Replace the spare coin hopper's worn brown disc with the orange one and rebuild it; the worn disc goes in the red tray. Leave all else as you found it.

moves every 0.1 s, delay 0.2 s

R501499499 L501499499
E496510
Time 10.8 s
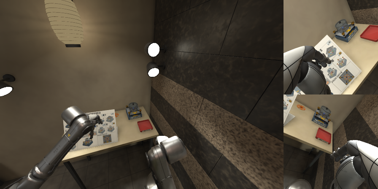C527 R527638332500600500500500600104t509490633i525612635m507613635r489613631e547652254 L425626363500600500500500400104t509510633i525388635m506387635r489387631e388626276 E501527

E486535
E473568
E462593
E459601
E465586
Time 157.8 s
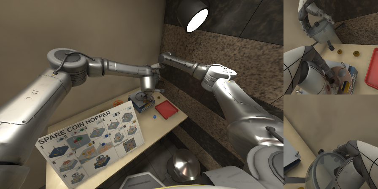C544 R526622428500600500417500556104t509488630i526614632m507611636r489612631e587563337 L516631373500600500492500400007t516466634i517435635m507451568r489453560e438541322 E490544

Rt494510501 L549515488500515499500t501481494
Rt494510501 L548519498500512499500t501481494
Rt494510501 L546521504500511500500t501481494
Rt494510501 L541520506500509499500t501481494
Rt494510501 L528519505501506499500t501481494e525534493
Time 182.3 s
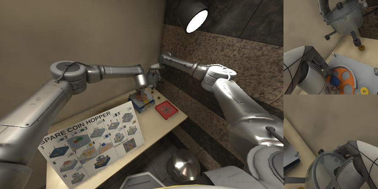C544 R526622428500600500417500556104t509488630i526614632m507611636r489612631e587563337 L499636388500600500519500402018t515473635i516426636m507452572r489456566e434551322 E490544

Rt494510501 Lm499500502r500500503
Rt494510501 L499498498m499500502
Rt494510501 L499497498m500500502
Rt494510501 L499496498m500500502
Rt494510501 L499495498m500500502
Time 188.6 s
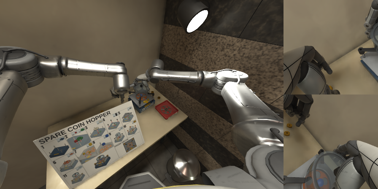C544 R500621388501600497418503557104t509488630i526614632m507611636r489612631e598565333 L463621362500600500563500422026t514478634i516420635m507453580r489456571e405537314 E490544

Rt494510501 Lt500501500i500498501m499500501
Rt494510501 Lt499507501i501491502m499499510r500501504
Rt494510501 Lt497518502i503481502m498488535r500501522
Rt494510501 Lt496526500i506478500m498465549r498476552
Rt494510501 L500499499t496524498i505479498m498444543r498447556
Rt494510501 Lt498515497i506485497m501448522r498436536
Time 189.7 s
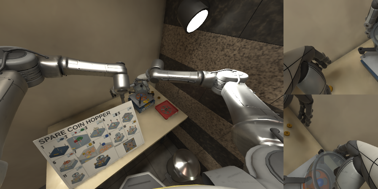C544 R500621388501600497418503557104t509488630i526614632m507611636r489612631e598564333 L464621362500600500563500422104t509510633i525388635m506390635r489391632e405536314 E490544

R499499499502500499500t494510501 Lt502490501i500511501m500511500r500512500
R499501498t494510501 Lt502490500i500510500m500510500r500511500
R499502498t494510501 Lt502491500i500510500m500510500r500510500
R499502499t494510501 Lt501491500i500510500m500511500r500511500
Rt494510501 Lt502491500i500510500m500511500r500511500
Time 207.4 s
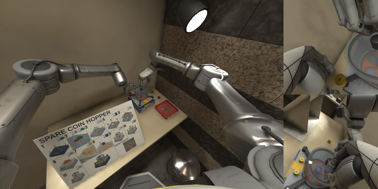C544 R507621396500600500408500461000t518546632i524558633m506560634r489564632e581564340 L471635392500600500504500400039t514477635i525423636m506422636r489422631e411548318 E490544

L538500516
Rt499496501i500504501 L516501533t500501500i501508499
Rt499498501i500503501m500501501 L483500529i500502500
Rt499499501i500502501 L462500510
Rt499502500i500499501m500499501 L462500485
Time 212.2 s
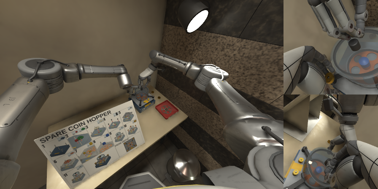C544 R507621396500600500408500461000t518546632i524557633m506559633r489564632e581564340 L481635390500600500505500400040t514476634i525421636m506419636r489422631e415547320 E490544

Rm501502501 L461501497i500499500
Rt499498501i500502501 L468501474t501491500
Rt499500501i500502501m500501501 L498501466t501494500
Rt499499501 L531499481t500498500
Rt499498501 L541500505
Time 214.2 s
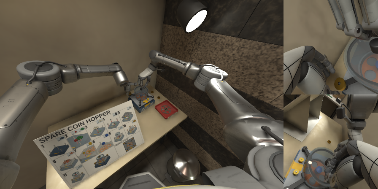C544 R507621396499600500408499461000t518547631i524557633m506560633r489564632e580564340 L471635395500600500504500400040t514479634i525423635m506422636r489422631e412549319 E490544

Rt499499501i500502501m500502501 L541500505
Rt499498501i500503501 L531501527i501508499
Rt499496502i500504502m500503502 L506500533i500506499
L473500521i500501500
Rt499497501m500502501 L463500497
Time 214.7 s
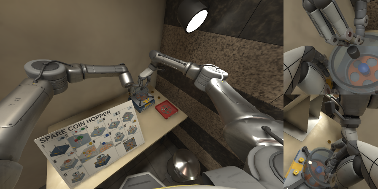C544 R507621396499600500408500461000t518547631i524558633m506560633r489564632e580564340 L481635395499600500505500400038t514476634i525422635m506422636r489422631e417549321 E490544

Rt499496501 L465500476t501494500
Rt499495501 L486501467t501494499e474495491
Rt499497502 L498500479t500498500
Rt499501501i501502501m500501501
Rt500505499i501500500 Lt500501500
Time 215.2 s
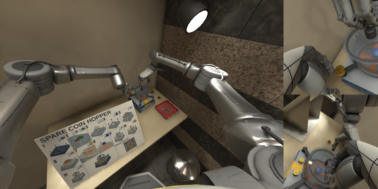C544 R507621396500600500408500461000t518545631i524557633m506560633r489564632e581565341 L470636388500600501504501400037t514476634i525423635m506423636r489422631e407548317 E490544

Rt499503499
Rt499499501i500501501
Rt499497501i500503501m500502501 Li500499500
Rt499496502i500503502 L500500501t500501500i500498500m500499500r500499500
Rt499495502i500504502 L500495504t499503500i500495500m500496500r500496500
Rt499496502i500503502 L500489506
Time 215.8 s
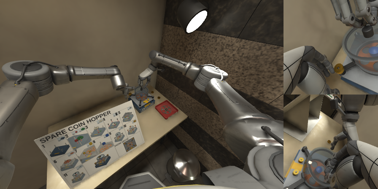C544 R507621396500600500408500461000t518547631i524557633m506560633r489564632e580564340 L470636387500600500504500400038t514476634i525423635m506423636r489422631e406548317 E490544

L496486503500499500500
Rt499496502 L492488496500498500500
Rt499495502i501504502 L481499486500495500500t500501500i500501500
Rt499494502i501505502m501503502 L470512477500492500500i500501500
L464521472499491500500
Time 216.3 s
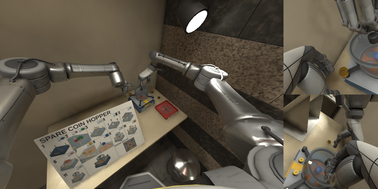C544 R507621396499600500408500461000t518546632i524557633m506560633r489564632e580564340 L468631387500600500505500400045t514479634i525418635m506419636r489418631e404545316 E490544

Rt498493502 L462523471499491500500
L462523470499490500500
L463522471500490500500
Rt499496502i500504502m500502502 L465521472500491500500
Rt499498501i500503501m500502501 L468520474499492501500
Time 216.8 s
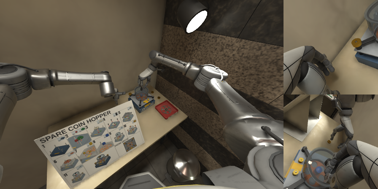C544 R507621396499600500408500461000t518546631i524557633m507560633r489564632e581564340 L449641372501600500523500403045t514480634i525419635m506419636r489418631e388548307 E490544

Rt499499501 L477520482499494501500
Rt499498501 L488518491
Rt499499501 L496511497499499500500
Rt499502500i500500501m500500501
Rt499504499 L501501500
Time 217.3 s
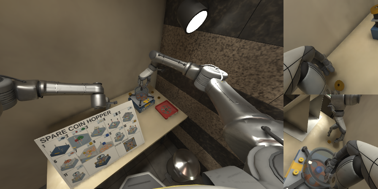C544 R507621397500600500408500461000t518546631i524557633m506560633r489564632e581565341 L437650362500600500533500406045t514480634i525419635m506419636r489418631e381552302 E490544

Rt499503499
Rt499501500i500501501m500501501
Rt499499501i500503501
Rt499497501i500504501m500502501
Rt499496502i501504502 L501500502
Rt499495502i501504502m500503501
Rt499498501i500502501m500502501
Rt499500501m500501501
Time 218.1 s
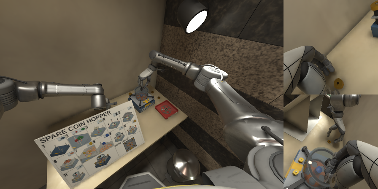C544 R507621396500600500408500461000t518546631i524557633m506560633r489564632e581565341 L436651362500600500533499406045t514480634i525419635m506419636r489418631e381552302 E490544

Rt499499501
Rt499501500i500501501 L500504501t500497500i500503500m500504500r500503500
Rt499500501 L500512502t501495500i500505500m500505500r500505500
Rt499498501i500502501 L501517502m500505500r500505500
Rt499498501m500501501 L501517501i500501500m500501500
Rt499496501i501503501m500502501 L501513501t501490498i500505499m500503499
Rt499495502i501504502 L500507500t500499500i500501500m500501500r500501500
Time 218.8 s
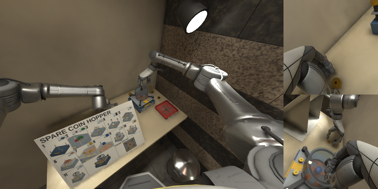C544 R507621397500600500408500461000t518547632i524558633m506561634r489564632e581564341 L436655362500600499533499406037t514476634i525423635m506423636r489422631e382555303 E490544

Lt500494499i500504499m500503499
Rt499499501i500502501m500501501 Lt499504501i500498500m500499500
Rt499502500i500501501m500500501 Lm500499500
Rt499500500 Lt500501501i500501501m500502501r500503500
Rt499499501m500501501 Lt501496500m500504500r500505500
Rt499498501i500503501 Lt501495500i500504500m500505500r500505500
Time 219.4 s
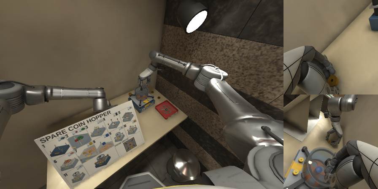C544 R507621396500600500408500461000t518546631i524558633m506560633r489564632e581564341 L436658362500600500533499406032t515473634i525425635m506425635r489424631e383557303 E490544

Rt499497501m500502501 Lt501495500i500505500m500505500r500505500
Rt499495502i501504502 Lt501496500i500505500m500505500r500505500
Rt499496502 Li500504500m500505500r500505500
Rt499499501i500502501m500501501 Lt500501500i500500499m500502500r500505500
Rt499501500i500501501 Lt501492498i500504499m500502499
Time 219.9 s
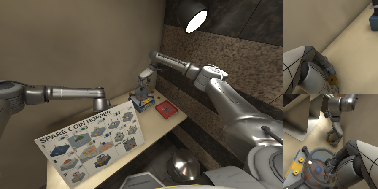C544 R507621396500600500408500461000t518546631i524558633m506560633r489564632e581565341 L436658362500600500533499406022t515468634i525430636m506431636r489431631e383557303 E490544

Rt499499501i500502501 Lt502483495i499508498m500503498
Rt499498501 Lt502476492i499512497m500505497
Rt499497501i500503501 Lt502478492i498513496m500506497
Rm500502501 Lt502480493i498514495m500508497r500501500
Rt499496502 Lt501480493
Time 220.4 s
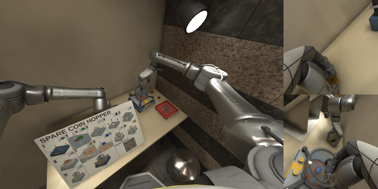C544 R507621396500600500408500461000t518546631i524557633m506560633r489564632e580564341 L436658362500600500533499406018t516465634i525431636m506432635r489436631e383557303 E490544

Rt499499501i500502501m500501501 Lt501480493
Rt499503500i500499501m500500501 Lt502480493m500507498
Rt500505499i500498500m500499500 L501496501t502480493i498514496
Rt499504499i500499500 L503487502t501480493
Rt499501500i500501501m500501501 L510479505500497500500t501480493
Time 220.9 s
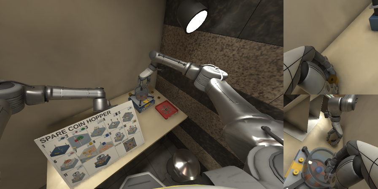C544 R507621396500600500408500461000t518547631i524558633m506560633r489564632e580564341 L436658362500600500533499406018t516465634i525431635m507432635r489437631e383557303 E490544

Rt499498501i500502501 L522474509500492500500t501480493
Rt499497501i500503501m500502501 L534471514500489500500t501480493
Rt499495502 L542467517500487501500t501480493
Ri501504502m500503502 L548466517500485501500t501480493
L551469514500484500500t501480493
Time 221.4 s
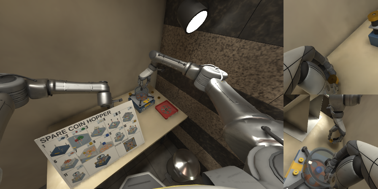C544 R507621397500600500408500461000t518546632i524557633m506560633r489564632e581564341 L445647366501600500542500409018t516465634i525431636m507432636r489437631e389553307 E490544

Rt499497501i500502501m500502501 L552475509500481500500t501480493
Rt499496501i500503501 L551481503500475500500t501480493
Rt499495502i501504502 L550488498500471500500t501480493
Rt499496502 L548495494500471500500t501480493
Rt499500501i500501501m500501501 L545498491500473500500t501480493
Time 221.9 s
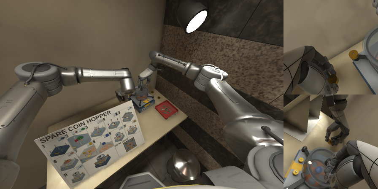C544 R507621396500600500408500461000t518546631i524558633m506560633r489564632e580564340 L470632372501600500570500429018t516465634i525431636m507432636r489437631e415550320 E490544

Rt499504499i500499500 L541500490499474500500t501480493e557506504
Rt499502500i500500501 L536501491500478500500t501480493e552498501
Rt499500501i500501501 L528501493500483500500t501480493e541495499
Rt499498501i500502501m500502501 L517500496500490500500t501480493e528497499
Rt499496501i500503501 L506500499500496500500t501480493
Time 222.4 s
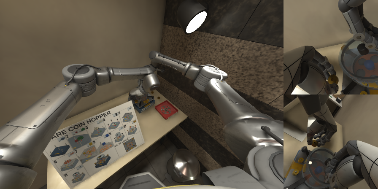C544 R507622396499600500408499461000t518547631i524558633m506560633r489564632e580565340 L493632367501600500596499470018t516465634i525431636m507432636r489437631e445554324 E490544

Rt499495501i501503501 L500500500500499500500t501480493
Rt498494502i501504502 Lt501480493
Rt499496502i500503502 Lt501480493
Rt499501500i500501501m500501501 Lt501480493
Rt500506499i500498500m500499501 Lt501481493
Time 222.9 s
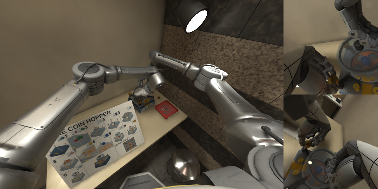C544 R507621396499600500408499461000t518546631i524558633m506560633r489564632e580564340 L498631366500600500598500480018t516465634i525431636m507432636r489437631e452552324 E490544

Rt499504499i500499500 Lt501481493
Rt499502500i500500501m500500501 L498500500t501481493
Rt499499501i500501501m500502501 Lt501480494m499508497
Rt499497501i500502501 Lt501480494
Rt499496501i500503501m501503501 Lt501480494
Rt499494502i501504502 Lt501480493m500507497
Rm501504501 L501501500t501480493
Rt499495502m500503502 L501503500t501480493
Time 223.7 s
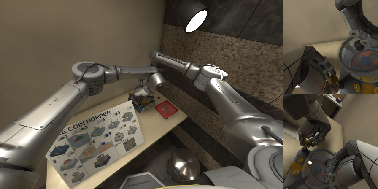C544 R507621396499600500408499461000t518547631i524558633m506559633r489564632e580564340 L497631366500600500598500480018t516466634i525431636m506433635r489437631e451552324 E490544

L501504500t501480493
L500503500t501480493
L499503500t500480493
Rt499494502 Lt500480493
L499502500t500480493
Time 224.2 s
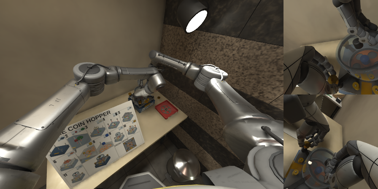C544 R507621396499600500408499461000t518546631i524557633m506560634r489564632e580564340 L498632366500600500598500480018t516466634i525431636m506433635r489437631e452553324 E490544

Ri501505502 L500502501t500480493
L500502501t500480493
L500502500t500480493
Rt499495502i501504502 L499503500t500480493
Rt499496502 L499503500t500480493
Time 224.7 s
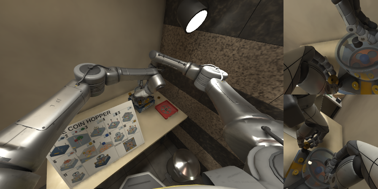C544 R507621396499600500408499461000t518546631i524557633m506560634r489564632e580564340 L498633366500600500598500480018t516466634i525431636m506433635r489437631e452554324 E490544

L500503501t500480493
L500503501t500480493
Rt499495502 Lt500480493
Rt499494502i501505502 Lt500480493
Rm500503501 Lt500480493
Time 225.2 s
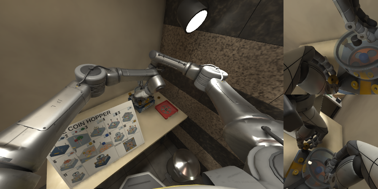C544 R507621396499600500408499461000t518546632i524557633m506560634r489564632e580564340 L498635366500600500598500480018t516466634i525431636m506433635r489437631e453555324 E490544

Rt498493502 Lt500480493
Lt500484495i499511497m500505498
Rt499494502 Lt500494498i500504499m500502499
Rt499497501i500503501m500501501 Lt500501500i500499500m500499500
Rt499501501i500501501 Lr500499500
Rt499502500m500500501 Lm500499500r500498500
Rt500504499i500499500 Lt500501500i500499500m500499500
Rt499501500i500500501 Lt500502500i500498500m500498500r500497500
Rt499499501i500502501m500501501 Lt499507500i500494500m500493500r500492500
Rt499497501i500503501 Lt499508500i500492500m500491500r500488500
Rt499496501m500502501 Li500495500m500494500r500489500
Rt499495502i501504502m500502501
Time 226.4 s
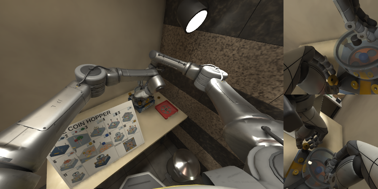C544 R507621396499600500408499461000t518546632i524557633m506560634r489564632e580564340 L498635366500600500598500480026t515470634i525427636m506429636r489433631e453555324 E490544

hold
Rt499499501i500502501m500501501 L500501498
Rt499500501i500501501 L505502488
Rt499498501i500502501 L510503477
Rt499496501i500503501m500502501 L509503480
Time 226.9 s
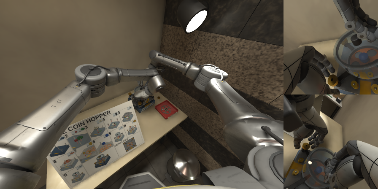C544 R507621396499600500408499461000t518547631i524558633m506560634r489564632e580564340 L498635365500600500598500480038t514476634i525422636m506422636r489422631e453555323 E490544

Li499505499
Rt499494502i501504502
Rt499498501i500502501m500501501 Li500505499
Rt499503500i500500501m500500501 L500500503i500504499
Rt500509497i499497499m500498500 L504500521
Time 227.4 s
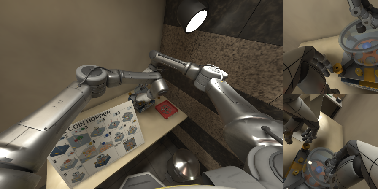C544 R507621396499600500408499461000t518546631i524558633m506560633r489564632e580564340 L501636359500600500598500480039t514476634i524421636m506422636r489422631e453555323 E490544

Rt500508497 L507500540i501504499
Rt500505498i500498500m500499500 L491500540i502509499
Rt499501500i500500501m500502501 L471500521i501509499
Rt499500501i500501501 L467500492i500500501m501504499
Rt499498501m500503501 L480500468i500497501
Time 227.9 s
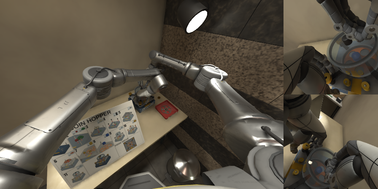C544 R507621397499600500408499461000t518547631i524557633m506558633r489564632e580564341 L501636370500600499598500480039t514476634i525424635m506419636r489422631e458556323 E490544

Rt499497502i500502502 L507500464
Rt498495502i501503502m500503502 L528500478t502491499
L533501508t501497500
Rt499495502 L520501536t500499500m500499500
Rt498494502i501505502m501503501 L493500537
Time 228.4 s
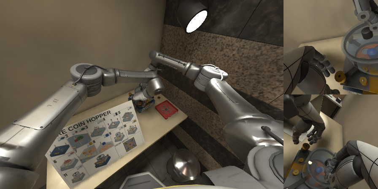C544 R507621396499600500408500461000t518547631i524557633m506560633r489564632e581564341 L498635360501600501598500480038t514477634i525423636m507423635r489422631e451554324 E490544

L470500521i500507499m501506499
Rt498493502 L466501492i500501500m500504499
L480500468m500501500e465498503
Rt499494502i500504502 L507500464
Rt499497501i500502501m500501501 L529500478t502490499
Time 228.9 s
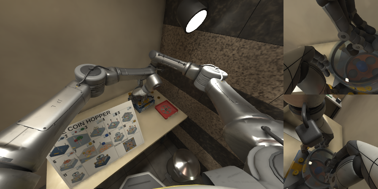C544 R506621396499600500408499461000t518547631i524558633m507560633r489564632e580564340 L494636370501600500598499480043t513482635i525423635m506422635r489421631e450554323 E490544

Rt499500501i500501501 L533501509t500497500
Rt499502500 L520501536t500499500
Rt499502500i500500501m500500501 L492500537t500501500i501507499
Rt499500500i500501501m500501501 L470500520i500507499
Rt499498501i500502501 L466501492i500501500m500504499
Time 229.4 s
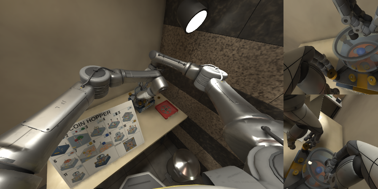C544 R507621397499600500408499461000t518546631i524557633m507560634r489564632e580565341 L502636367499600499598500481043t514475634i525417636m505416637r489422631e458556323 E490544

Rt499496501i500503501m500502501 L480500469
Rt499495502i500504502 L507501464i500499500
L529500478t502490499
Rt499498501i500502501 L533501509t500497500
Rt499499501m500501501 L520501536
